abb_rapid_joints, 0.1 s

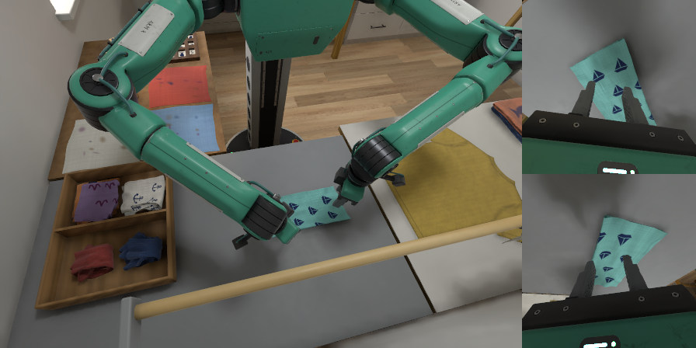R joints 84 36 -105 83 -67 65 -80, 615 -148 83, -20 36 -91, -88 -48 0, 43. L joints 86 21 -104 91 -90 71 -56, 578 30 90, -5 -7 -100, 81 -58 0, 42. Torso joints 654. Base. Camera 826 -283 719, -50 15 -85, 24 97 3
T_ROB_R: MoveAbsJ [84.5,35.9,-105.3,82.9,-66.6,64.8,-80.5], vmax, fine, tool0;
T_ROB_R: g_MoveTo 42.8;
T_ROB_L: MoveAbsJ [85.9,21.0,-104.3,90.9,-90.0,71.4,-55.8], vmax, fine, tool0;
T_ROB_L: g_MoveTo 41.9;
Set_torso [653.7];
Set_base [0.0,0.0,0.0];

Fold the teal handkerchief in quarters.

T_ROB_R: MoveAbsJ [84.4,37.4,-105.7,84.6,-67.5,61.9,-74.9], vmax, fine, tool0;
T_ROB_L: MoveAbsJ [84.6,22.9,-102.6,89.6,-87.9,69.9,-52.9], vmax, fine, tool0;
T_ROB_L: g_MoveTo 38.9;
